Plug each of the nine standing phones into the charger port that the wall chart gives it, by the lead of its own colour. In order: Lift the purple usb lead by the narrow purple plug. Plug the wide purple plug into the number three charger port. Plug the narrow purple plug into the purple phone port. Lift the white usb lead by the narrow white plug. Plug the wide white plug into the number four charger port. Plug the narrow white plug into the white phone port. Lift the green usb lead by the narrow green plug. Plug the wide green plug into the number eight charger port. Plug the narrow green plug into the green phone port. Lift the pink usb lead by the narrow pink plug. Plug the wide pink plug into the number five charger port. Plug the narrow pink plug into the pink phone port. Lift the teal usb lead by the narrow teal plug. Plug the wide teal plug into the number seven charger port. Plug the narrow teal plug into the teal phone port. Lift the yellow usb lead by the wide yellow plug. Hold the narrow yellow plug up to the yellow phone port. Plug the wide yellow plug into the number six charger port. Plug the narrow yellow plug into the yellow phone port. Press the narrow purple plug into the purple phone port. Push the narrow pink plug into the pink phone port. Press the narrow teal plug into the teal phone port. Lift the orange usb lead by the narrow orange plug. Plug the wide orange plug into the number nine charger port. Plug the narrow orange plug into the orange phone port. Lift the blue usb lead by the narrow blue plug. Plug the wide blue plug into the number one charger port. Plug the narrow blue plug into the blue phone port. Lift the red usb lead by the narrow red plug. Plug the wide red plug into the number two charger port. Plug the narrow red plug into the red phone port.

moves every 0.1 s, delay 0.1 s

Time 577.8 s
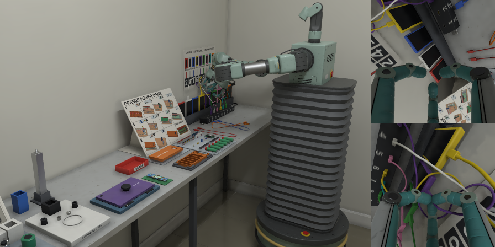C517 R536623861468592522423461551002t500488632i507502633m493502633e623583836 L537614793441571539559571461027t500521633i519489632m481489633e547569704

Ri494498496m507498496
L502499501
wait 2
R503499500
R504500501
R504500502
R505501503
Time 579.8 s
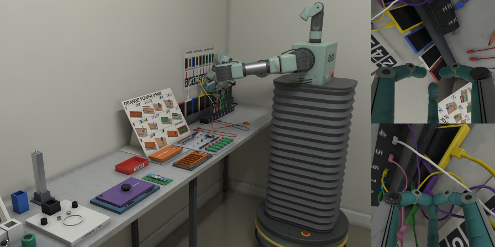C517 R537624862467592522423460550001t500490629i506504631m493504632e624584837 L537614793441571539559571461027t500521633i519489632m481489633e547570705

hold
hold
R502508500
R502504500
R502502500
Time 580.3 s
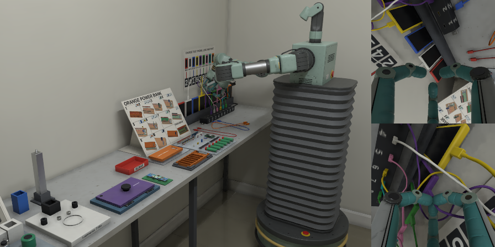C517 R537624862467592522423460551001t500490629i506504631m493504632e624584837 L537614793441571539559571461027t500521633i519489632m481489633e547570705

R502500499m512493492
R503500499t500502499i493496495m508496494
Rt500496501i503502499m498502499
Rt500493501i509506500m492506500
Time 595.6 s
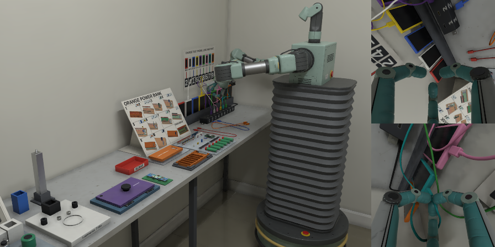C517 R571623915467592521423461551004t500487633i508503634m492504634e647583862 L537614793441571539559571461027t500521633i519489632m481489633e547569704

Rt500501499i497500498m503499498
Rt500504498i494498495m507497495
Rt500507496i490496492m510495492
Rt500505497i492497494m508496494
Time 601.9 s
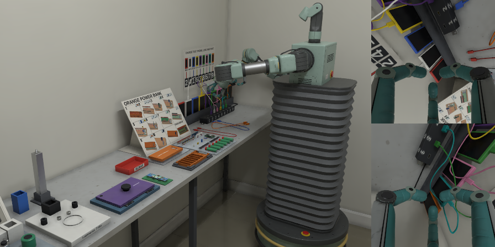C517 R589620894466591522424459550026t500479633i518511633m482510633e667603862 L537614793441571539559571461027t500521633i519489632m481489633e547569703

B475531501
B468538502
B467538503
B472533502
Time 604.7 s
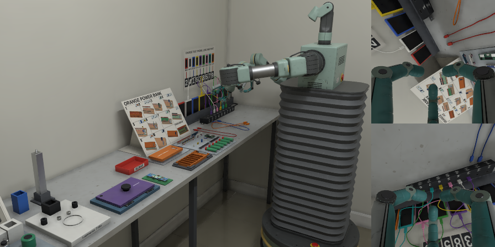C517 R593625841465592516410471467026t500479633i518511633m482510633e673609833 L543612761440570539559572462036t500526633i522487633m477487633e550568673

R505522445511460491500e495516485 L509493489501501501500
R505527441509463491500e494513487 L510493488501500501500
R505533439505471490500e492511488 L510493488501500501500
R505536441501480490500e490511485 L509493489
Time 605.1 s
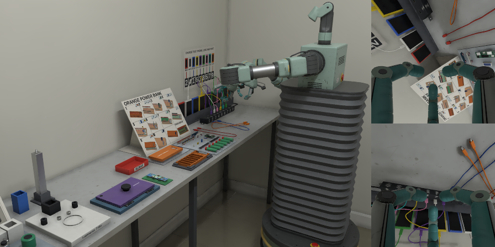C517 R594634821468594512434487426026t500479633i518511633m482510633e672614829 L546610757440569540557573462036t500526633i522487633m477487633e550567670

R505542447497489488500e486514479 L507495492
R504545454495496486500e484516475 L504497496
R503542465495500486500e484514476
R502533475496501488500
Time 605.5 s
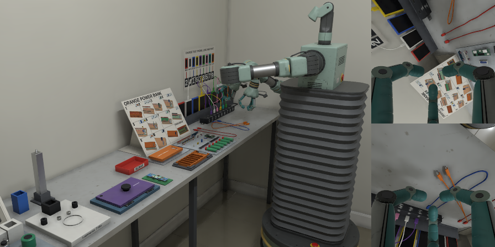C517 R596649803482598506443494418026t500479633i518511633m482510633e667619822 L547609754439568541557573462036t500526633i522487633m477487633e550567669

R502519486
R502508494499500497500
hold
hold
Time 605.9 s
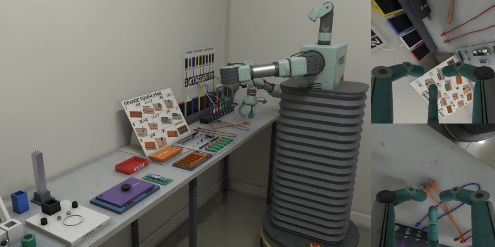C517 R596656798490599503442497419026t500479633i518511633m482510633e665620819 L547609754439568540557573462036t500526633i522487633m477487633e550567669

hold
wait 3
R501499501 L502498501
hold
hold
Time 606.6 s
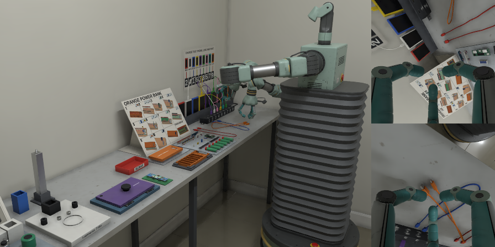C517 R596656798490599503442497419026t500479633i518511633m482510633e665620819 L547609755439568540557573462036t500526633i522487633m477487633e550567669

hold
hold
R497498497503511491500t500501500i499499500m501500500e476476508
R494498494507522482500e453453512
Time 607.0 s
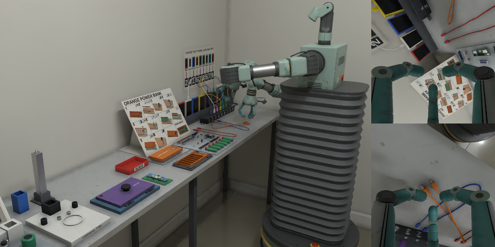C517 R596656798492600504440498420026t500479633i518511633m482510633e664619820 L547609755439568540557573462036t500526633i522487633m477487633e550567669

R490497495511530476500e436439507
R491498496513532474500 L501500499
R491498496514532474500
R492497496514530477500e443455469
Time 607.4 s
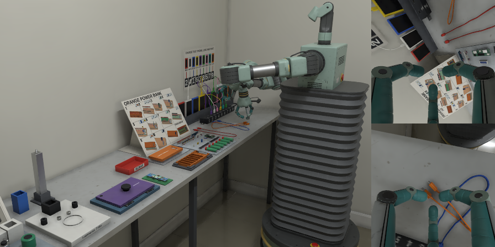C517 R594656797526595514419530449024t500480633i517510633m482510633e641599819 L547609755439569540557573462036t500526633i522487633m477487633e550567669

R495496497511521484500e461469473
Re481484485 L502498500
R501498500
hold
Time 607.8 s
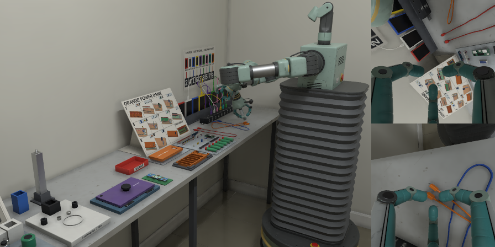C517 R592656796543589517417546468024t500480633i517510633m482510633e632590813 L547609754439568540557573462036t500526633i522487633m477487633e550567669

hold
R510510504499498501500
R517521507499497501500
R518526508
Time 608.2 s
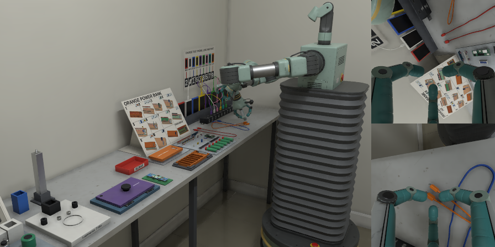C517 R595659797542589517417545466024t500480633i517510633m482510633e634593815 L547609754439568541557573462036t500526633i522487633m477487633e550567669

R513522505
R507518502
R505515501
R506513500t500504500i496498500m501500503
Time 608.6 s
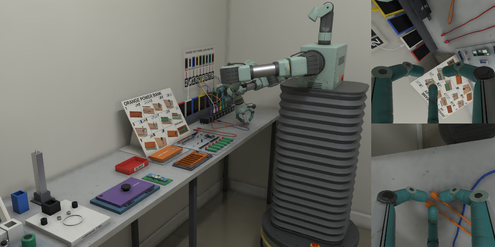C517 R597665799540590518417544465022t500480633i517510633m485506628e637598815 L547609754439568541557573462036t500526633i522487633m477487633e550567669

R507511500t500505500
Ri496498500
Rt500504500i495498500m500504506
Rt500504500i496498500m500504506
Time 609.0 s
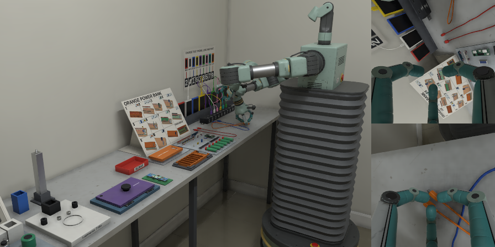C517 R596665799540590519417544465013t500485633i513508633m487504626e637598814 L547609754439568540557573462036t500526633i522487633m477487633e550567669

Rt500505500i496497500
Rt500505500i496497500
Rt500505500i495497500
Rt500505500i495498500
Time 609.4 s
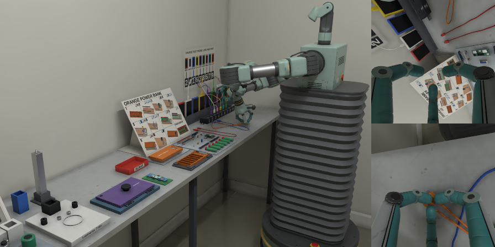C517 R596665799539590519417544465006t500491633i508505633m487504626e637598814 L547609754439568541557573462036t500526633i522487633m477487633e550567669

Rt500505500i495497500m496506506
Rt500502499i497498498m498505505
Rt500502498i496497497m500504505
Rt500504496i494496494m503502504
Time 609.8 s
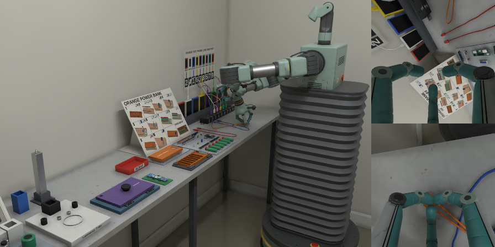C517 R596665799539590519417544465003t500493633i506504634m486504626e637598814 L547609754439568541557573462036t500526633i522487633m477487633e550567669

Rt500506496i492495493m505501503
hold
hold
hold
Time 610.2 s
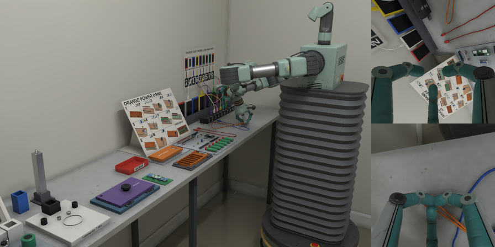C517 R596665799540590519417544465000t500495632i504505632m488503625e637598814 L547609754439568540557573462036t500526633i522487633m477487633e550567669

hold
hold
hold
hold
R503504496
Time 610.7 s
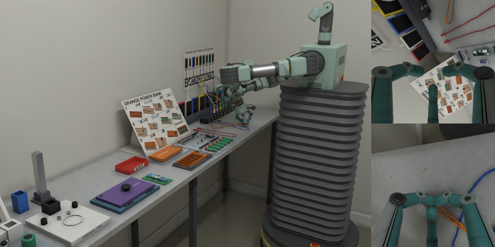C517 R596665799540590519417544465000t500495632i504505632m488504625e637598814 L547609754439568541557573462036t500526633i522487633m477487633e550567669

R497501493
R489501490
R482501489m502503503
R476501488t500501499i498497498m498504503
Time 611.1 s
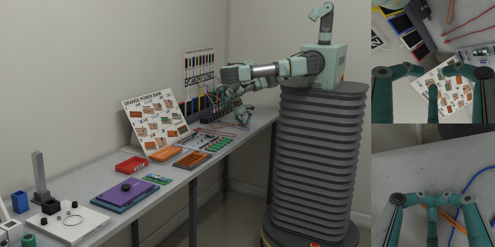C517 R593666797541589517418545465000t500495632i504505632m490505629e633598809 L547609755439568540557573462036t500526633i522487633m477487633e550567669

R477501489m498503502
R485500492t500497500i501498499m497503503
Rt500491501i508502500m496503503
Rt500486502i512504500m495504503
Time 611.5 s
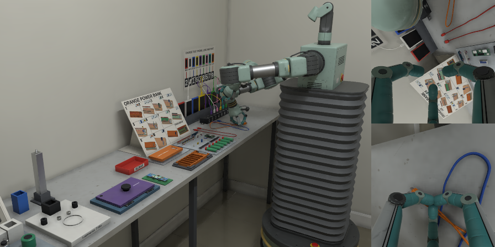C517 R586667793542589517418545465004t500491632i506505632m488507631e628598801 L547609754439568540557573462036t500526633i522487633m477487633e550567669

Rt500489500i511505500m495504502
R501499501m495504502
R501499500t500498499m495503502
Ri504502501m495503502
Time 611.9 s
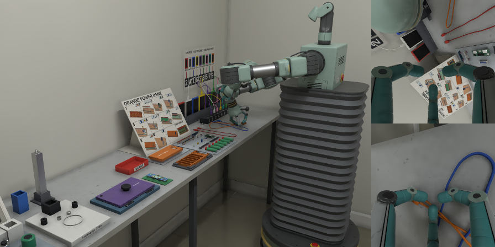C517 R586667794542589517418545465020t500481632i515509631m485508631e628598801 L547609755439568540557573462036t500526633i522487633m477487633e550567669

Rm495504502
Ri504502502
Rm496504502
Ri504502503m496504503
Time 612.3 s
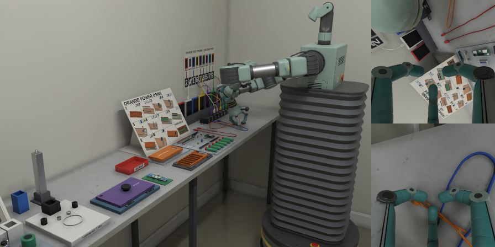C517 R586667794541589517418545465023t500480632i516510631m483509631e628598801 L547609755439568540557573462036t500526633i522487633m477487633e550567669

hold
Ri504502503
Ri504502503m497504503
hold
R502499500m497504503
R502494500i505502502
R502487500500500501500i505502502
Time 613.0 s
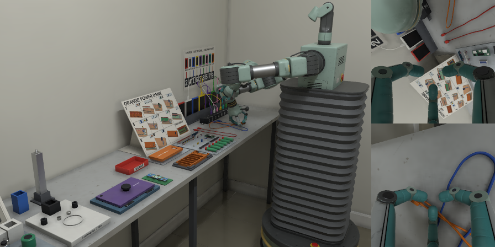C517 R586666794541589517418545465025t500480632i518510633m482511633e628597801 L547609755439568540557573462036t500526633i522487633m477487633e550567669

R502478500501504505500
R502472500501509510500i498499499m501500500
R503474499500516517500m502498498e519494536
R504481499499522523500m503497498e527503538
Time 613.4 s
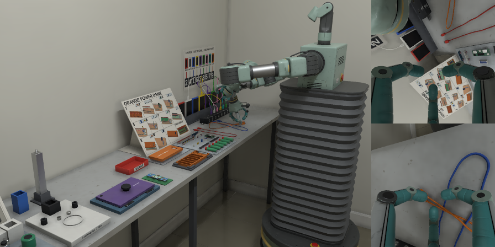C517 R585658793533593515411536473027t500480632i519511634m481513634e631593811 L547609754439568541557573462036t500526633i522487633m477487633e550567669

R504489498496526525500i498499499e535512536
R503493498494527525500
R502495499493524521500
R502497499494519515500
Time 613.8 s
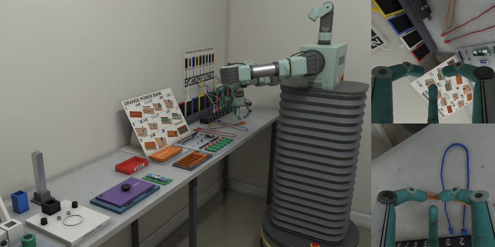C517 R585656792507600504400507502024t500480632i518510633m482510633e644598822 L547609755439568541557573462036t500526633i522487633m477487633e550567669

R501498499496511509500
R501499499498505504500
hold
R501499500
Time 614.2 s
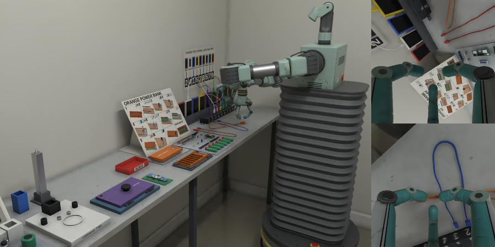C517 R585656792499600500401499512024t500480632i518510633m483510633e648600825 L547609755439568540557573462036t500526633i522487633m477487633e550567669

hold
R499495500
R492479501
R486464502
R487466501
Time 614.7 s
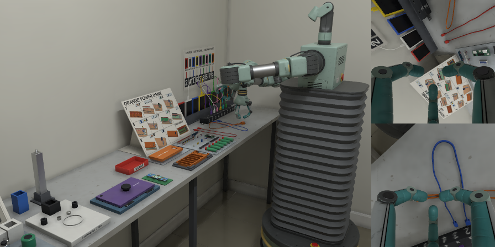C517 R584652792499600500401499512024t500480632i518510633m483510633e645596825 L547609755439568540557573462036t500526633i522487633m477487633e550567669

R493480500
hold
hold
R502499500
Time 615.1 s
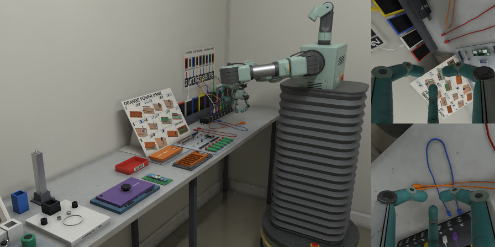C517 R581646793499600500401499512024t500480632i518510633m483510633e643592825 L547609755439568540557573462036t500526633i522487633m477487633e550567669

hold
hold
R502499500
hold
R502499500
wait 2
R503501502500493501500t500498500i501501500m499500500
R505503504500485501500e506511499
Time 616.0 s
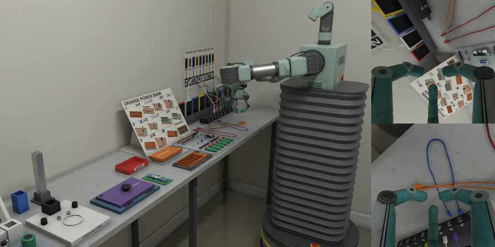C517 R581646793499600500401499512024t500480632i518510633m483510633e644592826 L547609755439568540557573462036t500526633i522487633m477487633e550567669

R508507507501474502500
R510508509502467503500
R512510511503462503500
R512510511503460503500
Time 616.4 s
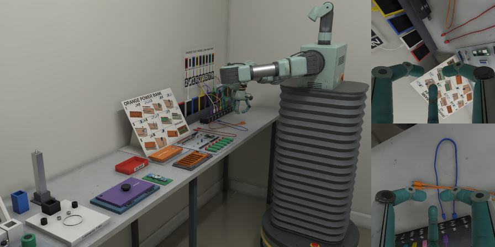C517 R583649795497600501402497481027t500478632i519511633m482510633e648598827 L547609755439568540557573462036t500526633i522487633m477487633e550567669

R512511511503459502500
R511511510503459502500e518518501
R511511511504459502500e518518500
R511510510504460503500
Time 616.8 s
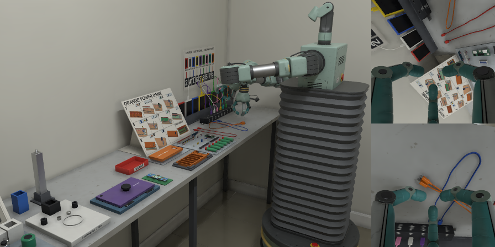C517 R587653799494600502423496436027t500478632i519511633m482510633e655603828 L547609755439568540557573462036t500526633i522487633m477487633e550567669

R510508509504466502500
R508506507503474502500
R505503504502485501500
hold
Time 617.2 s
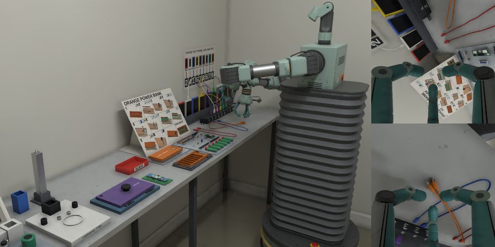C517 R590656802490599503453498412027t500478632i519511633m482510633e660606829 L547609755439568540557573462036t500526633i522487633m477487633e550567669

hold
hold
hold
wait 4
R497479492
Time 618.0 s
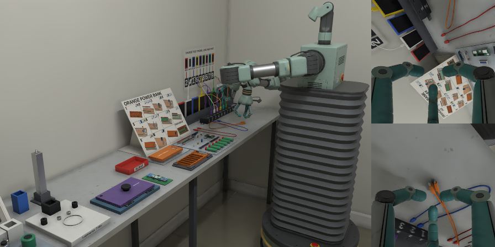C517 R590656802490599503456498410027t500478632i519511633m482510633e660606829 L547609755439568540557573462036t500526633i522487633m477487633e550567669

R494462485
R494463486
hold
R500494497
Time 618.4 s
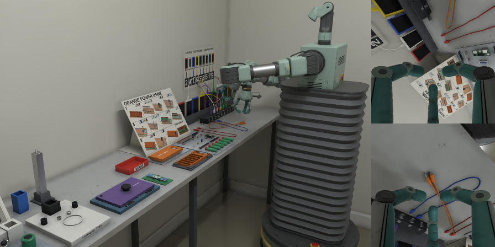C517 R588647799490599503456498410027t500478632i519511633m482510633e655600830 L547609755439568540557573462036t500526633i522487633m477487633e550567669

hold
hold
R501518510500505500500
R500534519500510500500e512525491
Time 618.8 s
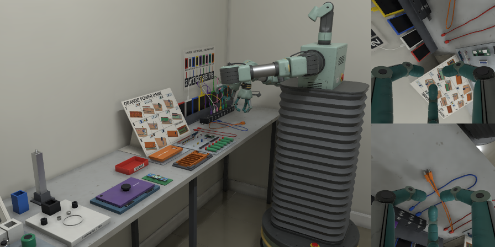C517 R588646799490599503456498410027t500478632i519511633m482510633e655600830 L547609755439568540557573462036t500526633i522487633m477487633e550567669

R501534519
R501518510500505500500
hold
R501499500
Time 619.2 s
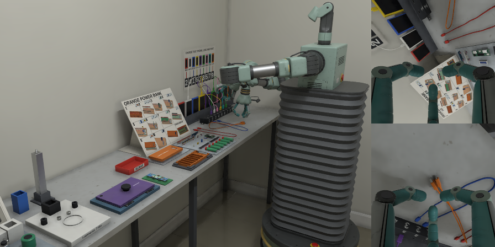C517 R588656804491600504448498415027t500478632i519511633m482510633e658606828 L547609755439569540557573462036t500526633i522487633m477487633e550567669

hold
R500495499
R496479492
R493463486
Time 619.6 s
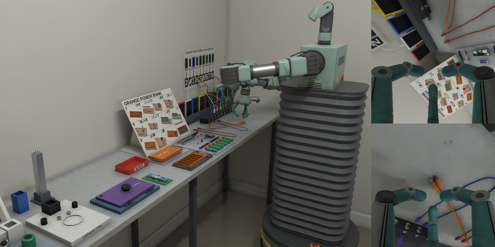C517 R587655803491599504448498415027t500478632i519511633m482510633e657605828 L547609755439568540557573462036t500526633i522487633m477487633e550567669

R493465487
hold
hold
hold
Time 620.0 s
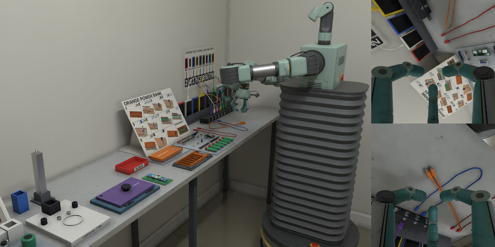C517 R585646800491599504448499415027t500478632i519511633m482510633e653599829 L547609755439568540557573462036t500526633i522487633m477487633e550567669

R501498500
R502501501
R506517507499499501500
R510534513499498501500
